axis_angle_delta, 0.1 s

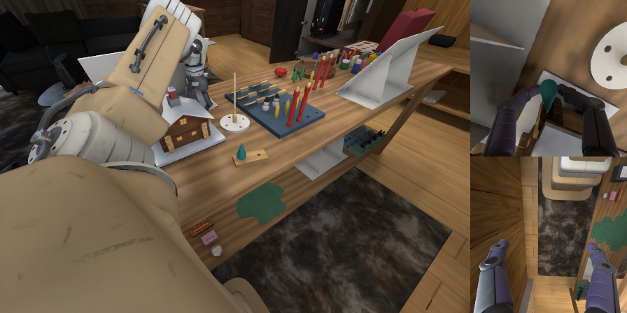R 366 -177 211, 0 0 -100, 0 100 0, 126, tips 0 -74 146, 0 74 147. L 343 684 47, -2 2 -100, 47 -88 -3, 24, tips 0 21 146, 0 -20 146. Base. Head 55 45. Camera 86 69 444, 40 58 -71, 82 -57 0

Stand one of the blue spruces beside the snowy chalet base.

right position: 0.0 0.0 0.0; index: 0.0 0.0 0.0
left position: 0.0 0.0 -0.2; gripper: 0.9; thumb: 0.0 -1.1 -0.4; index: 0.0 1.7 -0.6
base: 0.0 0.0 0.0
